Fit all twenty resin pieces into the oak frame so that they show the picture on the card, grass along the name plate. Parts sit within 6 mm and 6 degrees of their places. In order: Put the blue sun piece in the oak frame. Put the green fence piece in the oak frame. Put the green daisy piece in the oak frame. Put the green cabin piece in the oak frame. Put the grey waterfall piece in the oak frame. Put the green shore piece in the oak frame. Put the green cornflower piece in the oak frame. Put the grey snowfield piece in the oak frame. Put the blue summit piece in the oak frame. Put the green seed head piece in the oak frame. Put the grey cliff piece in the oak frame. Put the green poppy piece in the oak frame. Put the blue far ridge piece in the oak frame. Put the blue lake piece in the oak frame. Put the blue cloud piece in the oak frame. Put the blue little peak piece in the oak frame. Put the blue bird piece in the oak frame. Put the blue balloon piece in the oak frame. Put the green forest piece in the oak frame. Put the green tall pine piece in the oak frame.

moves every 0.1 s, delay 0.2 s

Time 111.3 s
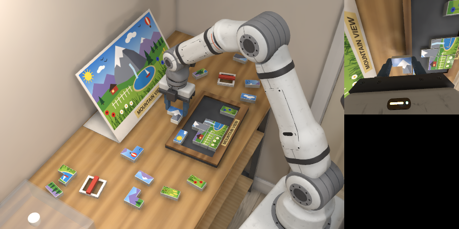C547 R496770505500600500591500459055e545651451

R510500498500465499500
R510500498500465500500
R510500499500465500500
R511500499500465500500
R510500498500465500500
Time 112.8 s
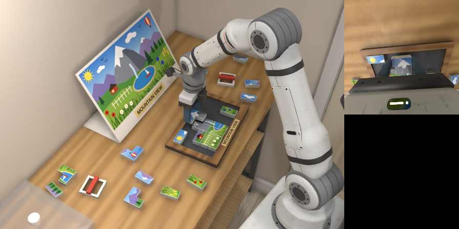C547 R508773503500600499546501589055e550649451

R500500500
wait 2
R499500501500499500500
R498501502
R498502503
R499504502
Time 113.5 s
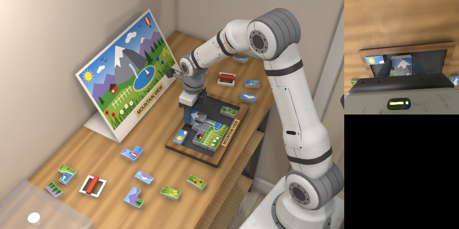C547 R508774503500600500546500589055e550649451

R500505500
R501505498
R501504497
R501505498
R500505500
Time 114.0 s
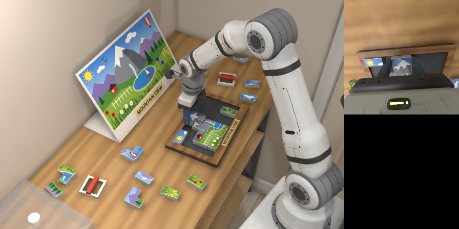C547 R508776503500600500545501589055e549650452

R500505500
R500504500
hold
R500501500
hold
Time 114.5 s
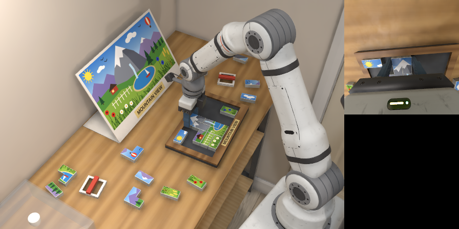C547 R508778503500600500545500589055e548651453

hold
R500500500500500500512
hold
hold
hold
R500498500
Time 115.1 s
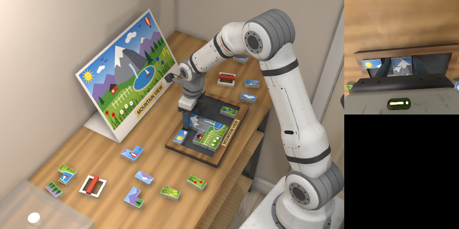C547 R508779503500600500545500589067e547651453

R500493500
R500486497500498500500
R499476492500494500500
R496471485500489500500
R494476475500483500500
